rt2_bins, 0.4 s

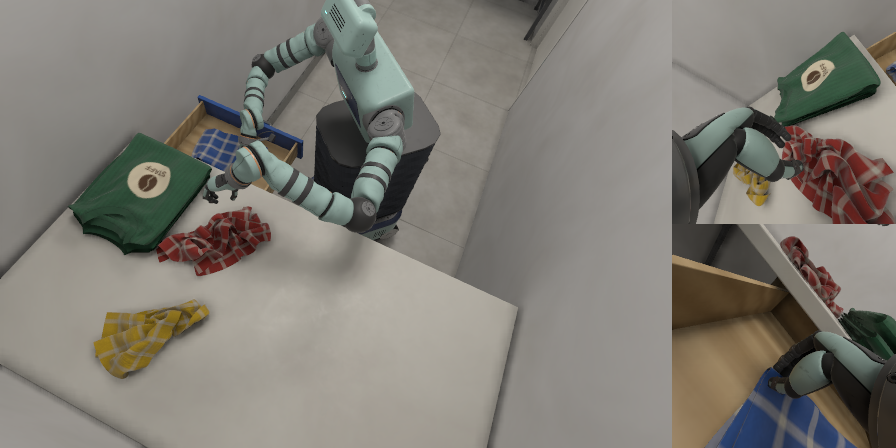R 525 31 730, 12 17 -98, 58 79 21, 8, tips 13 28 104, 17 49 105, 3 48 105. L 620 278 1022, 0 0 -100, -96 28 0, 30, tips 12 -18 104, 18 -61 105, 3 -60 105. Base. Camera 611 823 1898, -25 -38 -89, -92 37 10

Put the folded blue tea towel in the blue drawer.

0 128 128 128 128 128 128 255 128 132 128 128 123 128 128 123 128 128 128 128 128 128 128 161 128 128 128 128 128 128 128 128 128 128 128 128
